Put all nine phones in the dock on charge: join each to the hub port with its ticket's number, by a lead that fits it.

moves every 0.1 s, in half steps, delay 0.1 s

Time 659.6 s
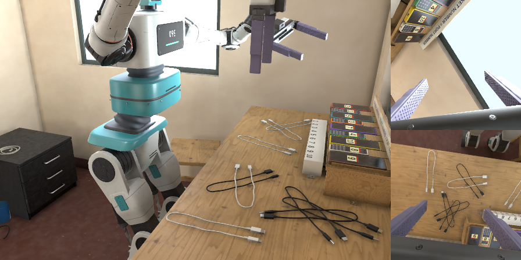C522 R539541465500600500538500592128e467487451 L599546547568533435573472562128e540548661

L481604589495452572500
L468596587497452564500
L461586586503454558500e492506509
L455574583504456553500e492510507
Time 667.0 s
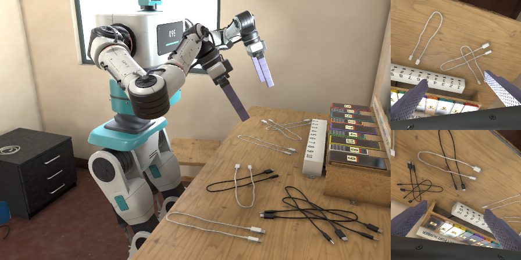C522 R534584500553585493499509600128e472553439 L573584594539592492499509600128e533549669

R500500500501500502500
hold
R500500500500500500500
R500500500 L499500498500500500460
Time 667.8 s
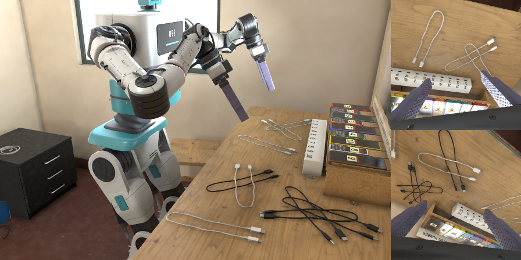C522 R534584500552585493499508600128e472552439 L577588584538592490514504599090e540554660

L538544389510550497460
L541546385506552499460
L542548387504552500480
L539552391503550501500
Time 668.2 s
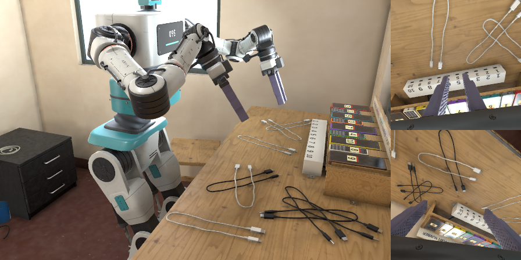C522 R534584500552585493499508600128e472552439 L586599560533593482550499587030e547560641

L532572411502540503500
L523596439501528506500
L512600468500516504500e492530482
L503586489
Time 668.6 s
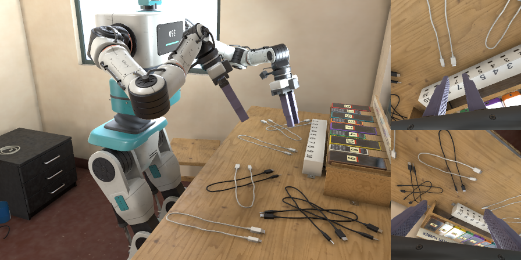C522 R534584500552585493499508600128e472552439 L591617546524594478568500573030e548566630

L500552500
L500522500
hold
L500500500
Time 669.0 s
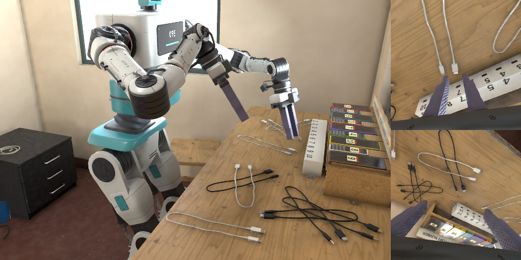C522 R534584500552585493499508600128e472552439 L591624545525594477568500573030e547568630

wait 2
L499530503
L499560503
L498562501
L500546500
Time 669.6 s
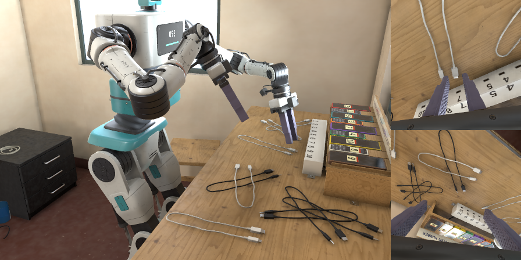C522 R534584500552585493499508600128e472553439 L591632546525594477568500573030e545572630

L500524500
L500508500
hold
hold
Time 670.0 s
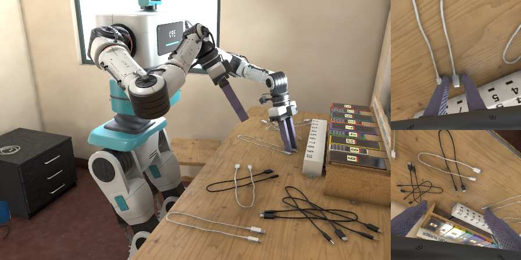C522 R534584500552585493499508600128e472553439 L591637546525594477568500573030e544573630

L500500500500500500470
hold
hold
hold
hold
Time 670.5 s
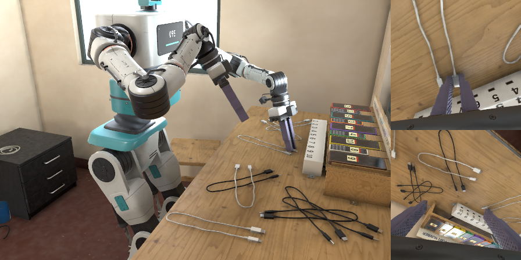C522 R534584500552585493499508600128e472553439 L591637546525594477568500573015e544573630

hold
L500480500
L498448501
L497416504
L496392505
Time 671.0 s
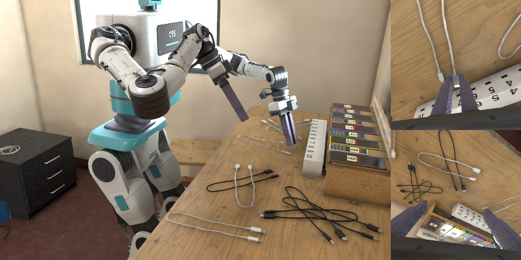C522 R534584500552585494499508600128e472553439 L590626546525594477568500573015e546570631

L497378502498502497500e521450509
L497376502494502490500
L496376505492498482500
L495378503491496475500
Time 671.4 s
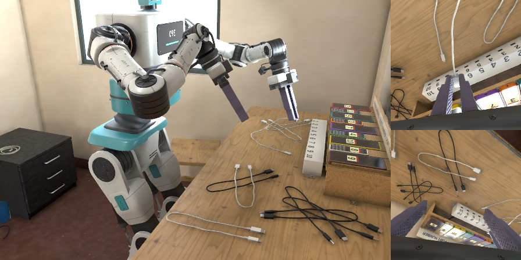C522 R534584500552585494499508600128e472552439 L590599547533591473568497573015e550560634

L492394493488482479500
L488424479486456487500
L491480473490448499500
L500548475498460513500
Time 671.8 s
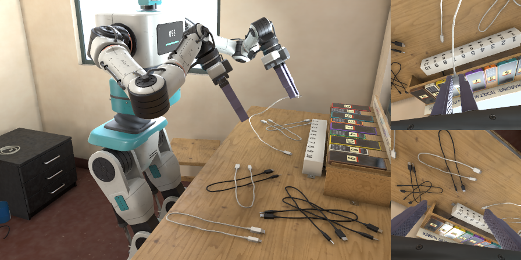C522 R534584500552585493499508600128e472552439 L587583543548585477547497588015e552557627

L507592484503478521500
L511602491507490524500e493526479
L512600493507498521500e493522483
L512598493506500515500e490526487
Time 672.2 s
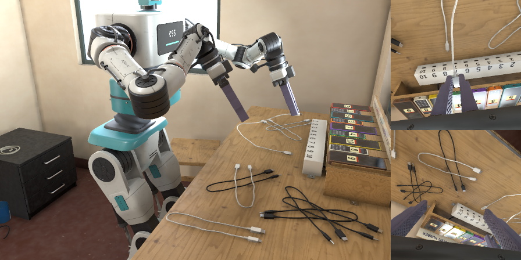C522 R534584500552585493499508600128e472552439 L590604541535592486537500593015e551563621

L513598495505502509500
L513596495
L511588496
L510576497
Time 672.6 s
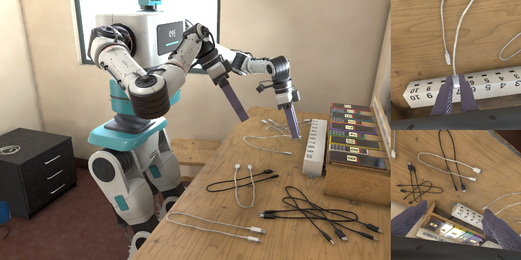C522 R534584500552585493499508600128e472552439 L592625540531594488538499593015e548570619

L507552496
L503524498
hold
hold
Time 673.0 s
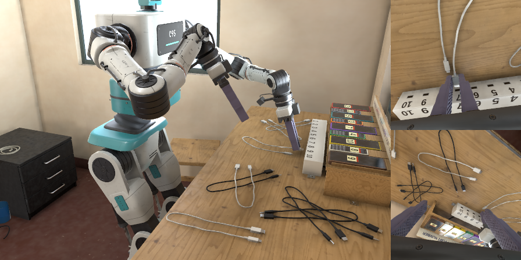C522 R534584500552585494499508600128e472552439 L593632539532594488538500593015e546573618

hold
hold
L507498496498498501500
L514498492
L517498490
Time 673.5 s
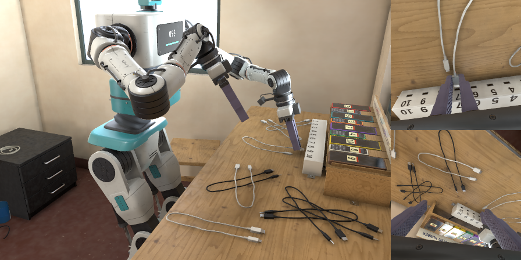C522 R534584500552585493499508600128e472552439 L595632539531594487537500593015e547572617

L517498493
L517498493499500498500
L520498491499500494500
L525498491
